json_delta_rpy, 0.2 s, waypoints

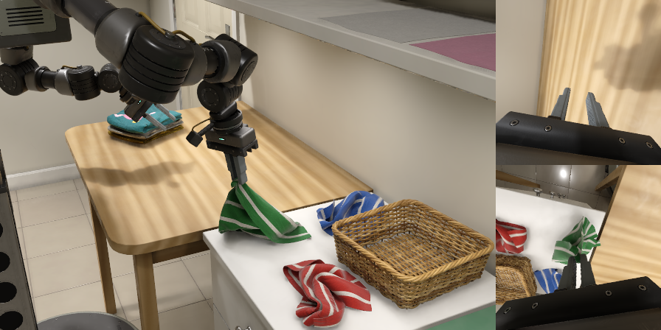R 415 -411 154, 17 0 -98, -40 91 -7, 9. L 410 114 119, 68 -20 -70, -70 7 -71, 30. Camera -36 -1467 691, 37 83 -40, 91 -42 -2

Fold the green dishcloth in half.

{"right": {"position": {"x": 9.7, "y": 32.3, "z": 6.8}, "rotation": {"roll": -0.7, "pitch": -5.0, "yaw": 5.1}, "grip": 0.05}, "left": {"position": {"x": 0.1, "y": 0.4, "z": -0.1}}}
